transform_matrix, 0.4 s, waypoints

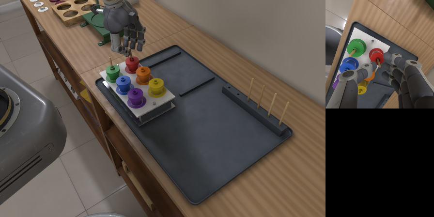R 578 218 152, 17 2 -99, 97 16 17, 14, tips 0 -20 176, 30 18 178, 0 17 178, -30 18 178. Camera 50 -412 690, 50 47 -73, 63 -77 -6
matrix: -0.161 0.973 0.167 0.578 0.987 0.160 0.018 0.218 -0.009 0.167 -0.986 0.152; gripper: 0.014; thumb: 0.000 -0.020 0.176; index: 0.030 0.018 0.178; middle: 0.000 0.017 0.178; ring: -0.030 0.018 0.178

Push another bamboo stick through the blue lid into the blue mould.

matrix: -0.160 0.973 0.166 0.595 0.987 0.160 0.017 0.155 -0.009 0.167 -0.986 0.181; gripper: 0.016; middle: 0.000 0.018 0.178
